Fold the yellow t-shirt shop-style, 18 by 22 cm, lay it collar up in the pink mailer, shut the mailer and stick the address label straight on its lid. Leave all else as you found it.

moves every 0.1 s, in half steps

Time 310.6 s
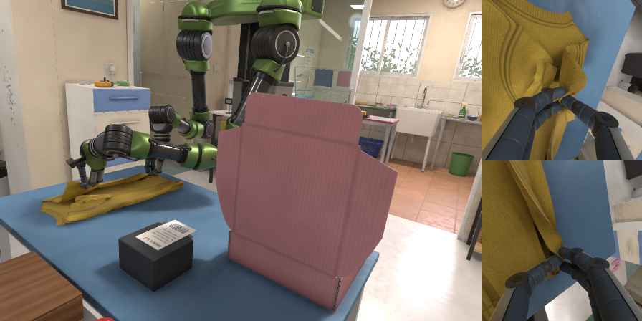C516 R418600539463589527443455569000t500492645i512504647m488502646e456567614 L384592476462589527422454543000t500508644i512497646m488497646e494563495

R508502497509496508500 L523516484509498508500
R506502498509496508500 L523516487509498508500
R506502498506498508500 L519514488506498508500
R505502496506498508500 L518514491506498508500
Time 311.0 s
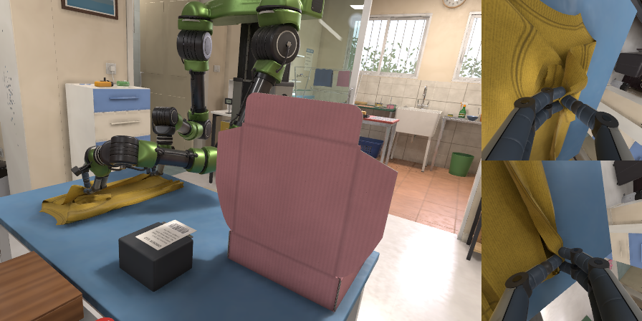C516 R419601538457585531444448565000t500492645i512504647m488502646e454568613 L388595474457585531424448539000t500508644i512497646m488497646e498564496

R505502496505498506500 L517512492505498506500
R506502498507498505500 L514512492505498506500
R504502499505498503500 L511510491505500506500
R504502499504498505500 L511510494504500505500
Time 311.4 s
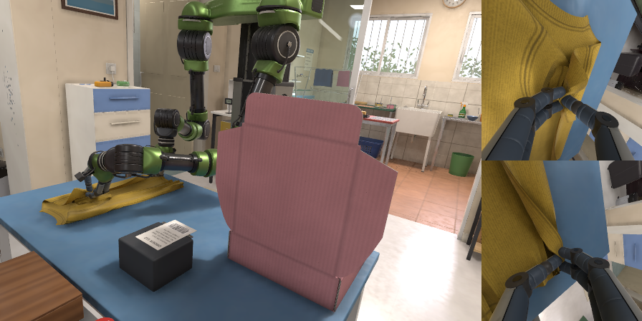C516 R419601537454582533445444562000t500492645i512504647m488502646e453568611 L390598472454582533426443537000t500508644i512497646m488497646e500565496

R503502500504498505500 L509508495504500505500
L508506497
R503500500
hold
